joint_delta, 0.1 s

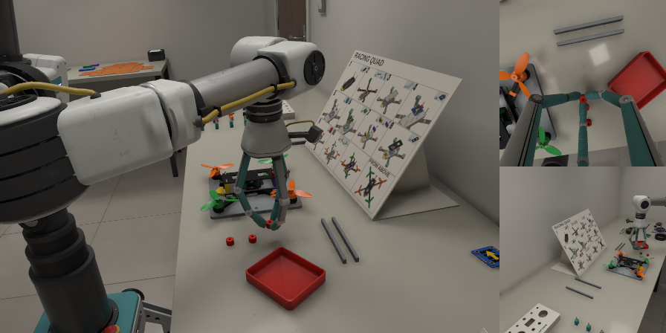R joints 111 61 -95 100 -85 93 -11, 542 -280 39, 0 0 -100, -64 -76 0, 10, tips 0 -10 199, 9 6 199, -11 7 199. Torso joints 211. Base. Camera 468 -860 428, 7 90 -42, 99 -11 -8

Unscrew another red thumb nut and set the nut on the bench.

R480503493503487478604490t500507498i488495496m511494496 B500500500
